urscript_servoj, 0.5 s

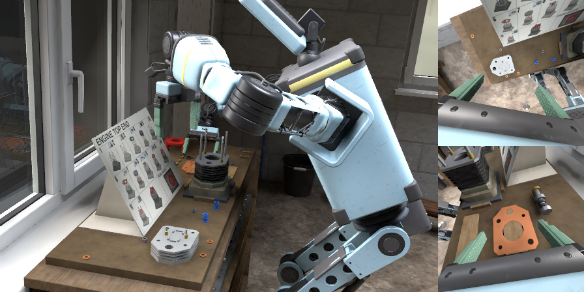R joints 102 63 -96 86 -41 57 -93, 508 -280 75, 0 77 -64, 100 0 0, 109. L joints 147 64 -94 112 -71 104 20, 439 328 341, -1 0 -100, -51 -86 1, 110. Torso joints 363. Base. Camera 128 1473 665, 16 -94 -29, -98 -19 7
servoj([1.7810, 1.0918, -1.6794, 1.4997, -0.7095, 0.9925, -1.6288]) # right
rq_move(2) # right
servoj([2.5671, 1.1102, -1.6424, 1.9509, -1.2362, 1.8172, 0.3413]) # left
rq_move(0) # left
set_torso([0.363])
set_base([0.000, 0.000, 0.0000])

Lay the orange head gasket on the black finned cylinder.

servoj([1.7205, 1.0593, -1.6712, 1.4458, -0.7000, 0.9746, -1.6855]) # right
